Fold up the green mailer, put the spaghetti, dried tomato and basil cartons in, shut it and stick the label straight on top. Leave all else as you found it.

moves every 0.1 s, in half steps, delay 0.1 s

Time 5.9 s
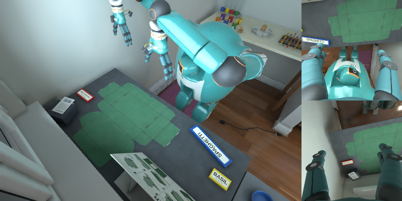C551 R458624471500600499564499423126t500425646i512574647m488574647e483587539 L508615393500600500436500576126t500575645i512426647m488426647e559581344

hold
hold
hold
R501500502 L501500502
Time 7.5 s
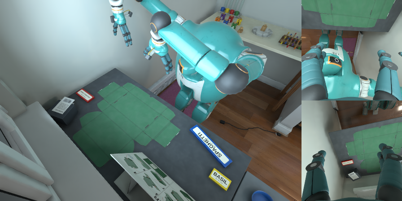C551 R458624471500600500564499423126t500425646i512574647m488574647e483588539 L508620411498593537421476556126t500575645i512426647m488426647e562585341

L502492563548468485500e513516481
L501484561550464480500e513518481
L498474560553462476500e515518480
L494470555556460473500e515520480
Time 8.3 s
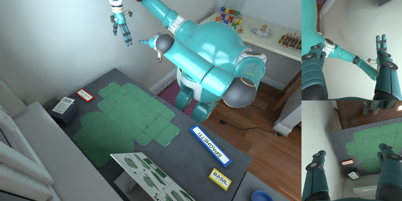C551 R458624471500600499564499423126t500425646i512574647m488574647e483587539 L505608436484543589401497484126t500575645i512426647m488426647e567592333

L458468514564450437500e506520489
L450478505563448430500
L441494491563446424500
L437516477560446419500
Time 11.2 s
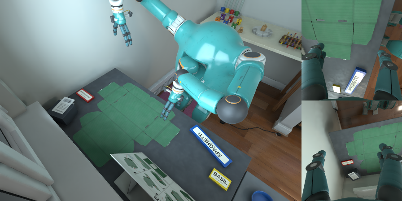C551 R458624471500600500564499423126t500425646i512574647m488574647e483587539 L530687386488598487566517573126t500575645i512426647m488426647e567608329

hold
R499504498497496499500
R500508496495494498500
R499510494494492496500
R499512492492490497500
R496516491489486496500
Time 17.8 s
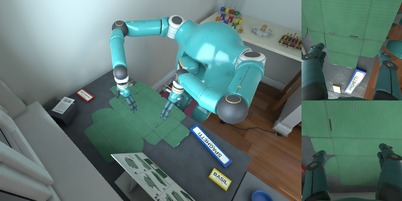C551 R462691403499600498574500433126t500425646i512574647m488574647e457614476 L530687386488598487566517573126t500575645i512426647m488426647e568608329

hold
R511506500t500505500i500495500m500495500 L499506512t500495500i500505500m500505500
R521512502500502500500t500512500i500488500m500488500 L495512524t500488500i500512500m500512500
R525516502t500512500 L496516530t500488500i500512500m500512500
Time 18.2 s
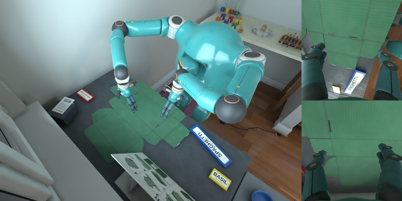C551 R464692403499600498574500433126t500428646i512571647m488571647e457614476 L530688388488598487566517573126t500572646i512429647m488429647e567608330

R524514500500502500500t500510499i500489499m500489499 L496516530500502500500t500490500i500511500m500511500
R526514499500502500500t500507500i500489500m500489500 L496516530t500493500i500511500m500511500
R524514500500504500500t500506500i500489500m500489500 L495516528500502500500t500495500i500511500m500511500
R522516501t500505500i500488500m500488500 L495516528t500495500i500511500m500511500
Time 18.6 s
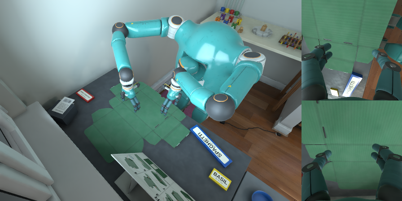C551 R469695404499600499573500432098t500441646i512556647m488556647e457616475 L529691394488598487567518573098t500559646i512444647m488444647e561612334

R522514501500502500500t500506500i500489498m500489498 L496516530t500494499i500511498m500511498
R522514499500502500500t500507499i500488493m500488493 L496516530500502500500t500492500i500511494m500511494
R523514498t500508500i500487488m500487488 L493516529t500492500i500512489m500512489
R524514500500502500500t500509498i500488486m500488486 L493516529500502500500t500491499i500512486m500512486
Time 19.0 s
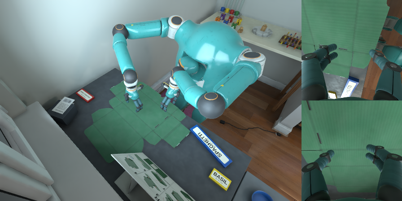C551 R474698404498600499572500430075t500448645i512540643m488540643e457618473 L528695400488598487567518572076t500552646i512459643m488459643e555615339

R522512501500504500500t500509495i500496493m500496493 L496514526t500491495i500504493m500504493
R518512501t500510492i500497495m500497495 L498508516t500491492i500504494m500504494
R518512501t500510488 Lt500491488
Rt500510492i500500499m500500499 Lt500490490i500500499m500500499
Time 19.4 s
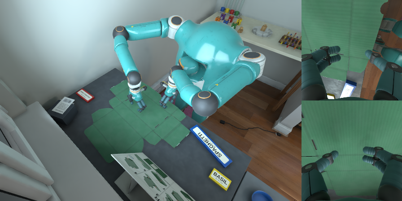C551 R478701404498600499570500429054t500460640i512532632m488532632e457620472 L527697405488598487568518571055t500540640i512468632m488468632e551618343

Rt500508499i500496498m500496498 Lt500492499i500503499m500503499
Rt500499500i500500499m500500499 Lt500503503i500500499m500500499
Rt500500496 Lt500501498i500501499m500501499
Rt500500498i500498500m500498500 Lt500499496i500502499m500502499 B499500500
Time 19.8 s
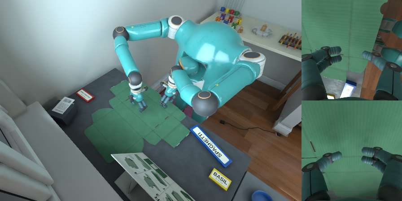C551 R479701404499600499570500429046t500467634i512530630m488530630e457620471 L527697405488598487568518571048t500534636i512469631m488469631e551618343

Rt500499499i500501501m500501501 Lt500499495i500499500m500499500 B490502500
Rt500500499i500499500m500499500 Lt500498499i500502500m500502500 B477505500
Rt500501497i500502500m500502500 Lt500499498i500499500m500499500 B467508500
Ri500501500m500501500 B467508500
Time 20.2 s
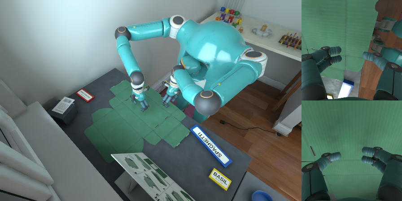C551 R484702406499600499570500429046t500467631i512530630m488530630e461621473 L532697407489599487568517571045t500533631i512470630m488470630e555618345

B478505500
hold
hold
hold
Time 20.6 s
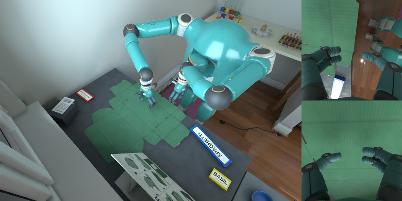C551 R492701410498600498570500429045t500468629i512531630m488531630e470620478 L540697411488598487568518571045t500532630i512469630m488469630e564618350

hold
hold
hold
hold
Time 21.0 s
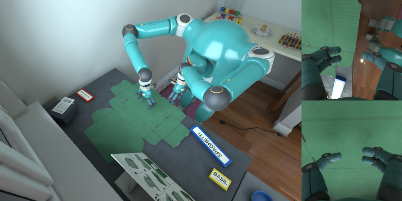C551 R492701410498600498570500429045t500468629i512531630m488531630e470620478 L540697411488598487568518571045t500532630i512469630m488469630e564618350

R474506485500502500500 L476516519500502500500
R453510473 L454530540
R452516471500502500500 L445536549500502500500
R464518479500502500500 L445532544500504500500
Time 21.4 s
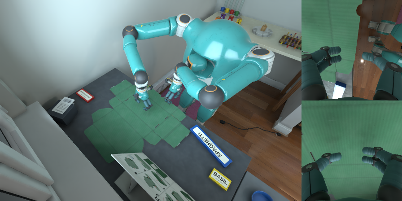C551 R485703406498600499570500428045t500468629i512531630m488531630e470621476 L533701416488598487569517571045t500532630i512469630m488469630e560621354

R482526488500502500500 L452528539
R494530496 L462524532
R500520500 L478514521501502502500
hold
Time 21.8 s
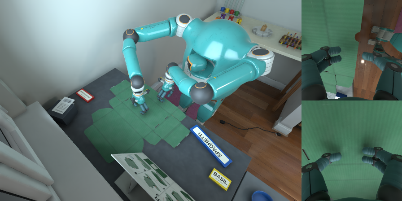C551 R482708404499600499569500428045t500468629i512531630m488531630e471625474 L524707424488598487570517569045t500532630i512469630m488469630e554627364

R500500500
L500500500500500500500
hold
L500500500
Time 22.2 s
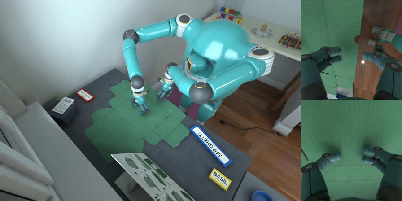C551 R482708404499600499569500428045t500468629i512531630m488531630e471625474 L523707424488598487570518569045t500532630i512469630m488469630e554627365

R500502500
R500506500
R500512500
R500514500
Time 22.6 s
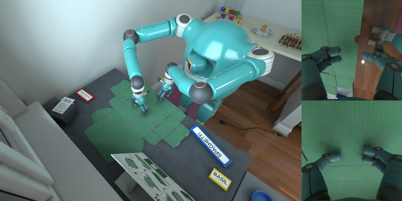C551 R482709404499600499569500427045t500468629i512531630m488531630e471626474 L523707424488598487570518569045t500532630i512469630m488469630e554627365

R500514500
R500518500i500501501
R498524501500500500500t500500501m500501501
R498528501m500502502
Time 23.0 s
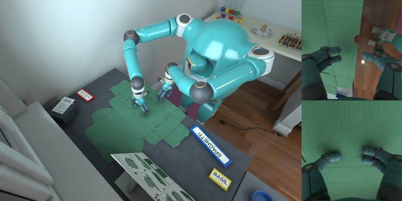C551 R482710404499600498569500428045t500468628i512530629m488530629e471627474 L524707425488598487570518569045t500532630i512469630m488469630e554627365

R498530501i500502503
Rt500501503i500503504
Rm500503503
Rm500503504
Rt500501504i500504505m500504504
R498532501
Ri500505506m500505505 L493504494501500497500
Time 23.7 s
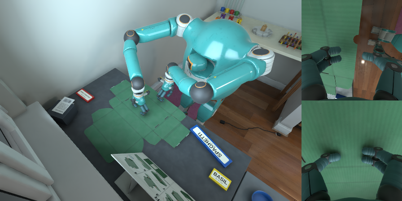C551 R482710404498600498569500428045t500467628i512529629m488529629e471627474 L524707425488598487570518569045t500532630i512469630m488469630e554627365

R498534501t500502505 L492512492505500496500e502500495
Ri500506506 L492516492506500495500
Rm500506505 L491512491506500495500
R498534501 L491508489
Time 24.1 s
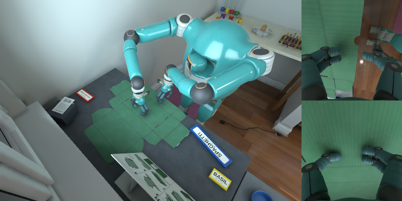C551 R482710404498600498569500427045t500468629i512530630m488530630e471627474 L523710424491599491571513569045t500532630i512469630m488469630e555628364

R498532501i500506506m500506504 L488502488
Ri500507506 L486500489
Rm500506504 L486498489
L489498490
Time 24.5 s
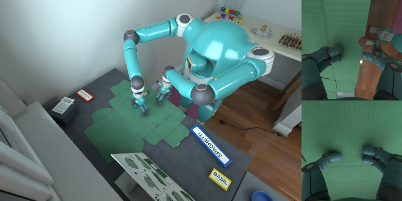C551 R482710404499600498569499428045t500469630i512530630m488530631e471627474 L521710422491599492571512570045t500532630i512469630m488469630e555629363

L490498491
Ri500507505m500506503 L492498492
L493496494
Rt500499503m500507503
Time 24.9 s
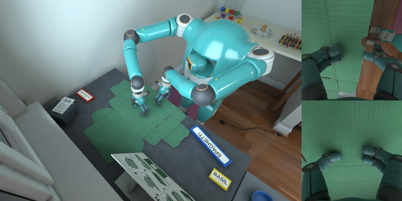C551 R482710404499600498569499427045t500469630i512531631m488531631e471627474 L521710421491599492571512569047t500534630i512469630m488469630e556628363

Ri500507505 L496496495t500497499
L496494495
Rt500498503 L494490496t500496498
L493484494501500497500
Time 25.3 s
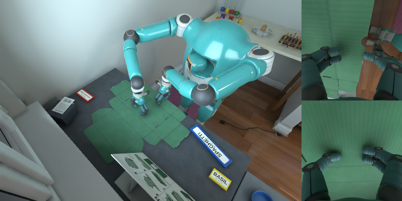C551 R482710404499600498569499427045t500469630i512531631m488531631e471627474 L521709421491599492571512569048t500534630i512469630m488469630e556628362

Ri500508505 L490478493505500496500t500495498
L487476490508500492500
Rt500497503 L485474487512498488500
L481472482513498485500
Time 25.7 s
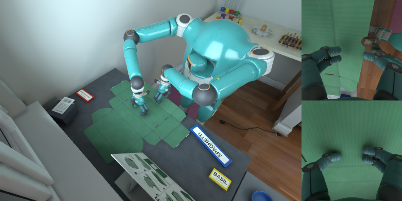C551 R482710404499600497569499427045t500469630i512531631m488531631e471627474 L520705421496600496571506570048t500534630i512469630m488469630e556626361

L479476483512500488500t500494497
Rt500496503 L490490493503500497500t500493497
R502536504 L502504505494500507500
Rm500507502 L511510515488500512500t500492496
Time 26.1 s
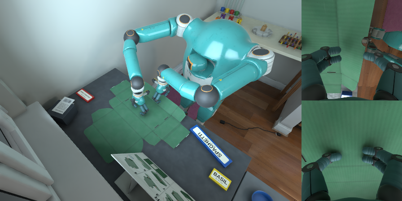C551 R482710404499600497569499427045t500469630i512531630m488531631e471627474 L519702419501600500571499570047t500534630i512469630m488469630e558625359

Ri500509505 L514506516487498515500
Rt500496503 L517498519487498515500e484482523
L517494519487500515500t500502501
Rt500495503i500509505 L509494511t500504502
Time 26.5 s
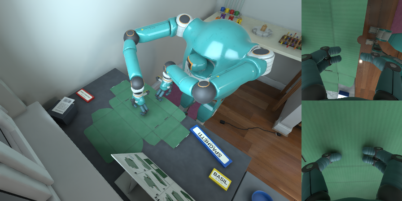C551 R482710404499600497569499427045t500469629i512531630m488532630e471627474 L522702423490599490570514570041t500527627i512469630m488469630e555624362

L501498502496500502500t500505502
hold
Ri500510505 L498502496500500500500t500502501
Rm500506503 L499502498
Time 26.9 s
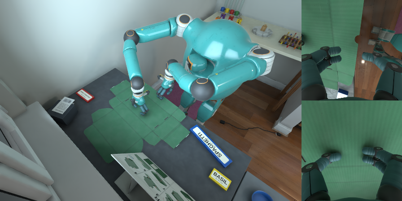C551 R482710404499600497569499427046t500468629i512530630m488532630e471627474 L523701424487598487570518569045t500532629i512469630m488469630e554622365

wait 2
Rt500495504i500511506m500505503
L495502498
L494504496
hold
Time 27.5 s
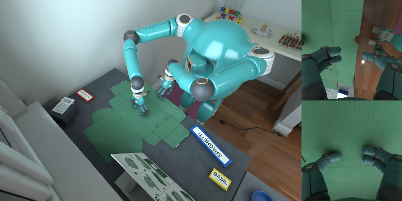C551 R482710404499600497569499427046t500468629i512530630m488532630e471627474 L523701424487598487570518569046t500533629i512469630m488469630e554622364

R500536504i500512506
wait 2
Rt500494504 L498522496
Ri500513506 L499540494500502500500
Rt500494505m500504504 L500532496
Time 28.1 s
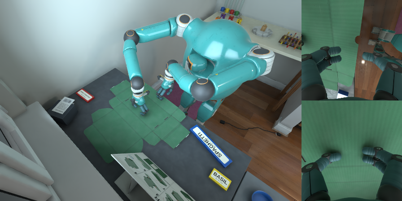C551 R482710404499600497569499427046t500468629i512530630m488532630e471627474 L523703424487598487570518569046t500533629i512469630m488469630e554623364

hold
hold
hold
Ri500514506 L494506496503500497500
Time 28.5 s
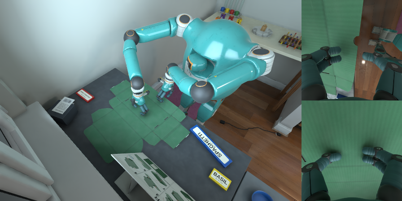C551 R482710403499600497569499427046t500468629i512530630m488532631e471627474 L523707423487598487570518569046t500533629i512469630m488469630e554626364

L490510493506500495500
L490512493506500495500
Rm500504503 L492512492506500493500
L490508491
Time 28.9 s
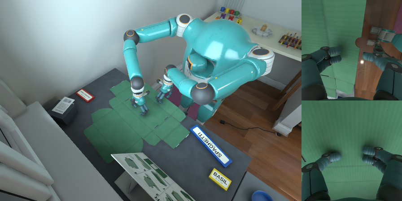C551 R482710403499600497569499427046t500468629i512531630m488532631e471627474 L522709423490599491571514569046t500533629i512469630m488469630e555627363

Rt500493504i500514506 L486504489
Rm500503503 L486502489
L489500490
L492498492t500499500
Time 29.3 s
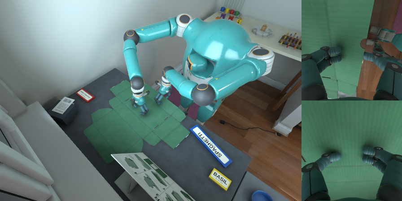C551 R482710403499600497569499427046t500468629i512531630m488531631e471627474 L520709421491599492571512569047t500533630i512469630m488469630e556628362

Ri500515506 L493498494
Rt500494504 L494496496
L494494496t500497499
L493488494502500499500t500496499
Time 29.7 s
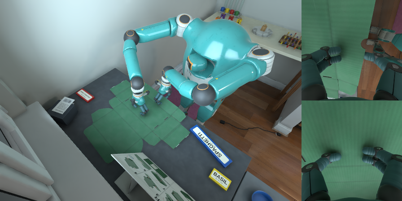C551 R482710403499600497569499427046t500468629i512531630m488531631e471627474 L520709421491599492571512569048t500534630i512469630m488469630e556627362

L493482494
L490480491505500496500t500495499
L488478488507500490500
Ri500515506 L485476485510500487500
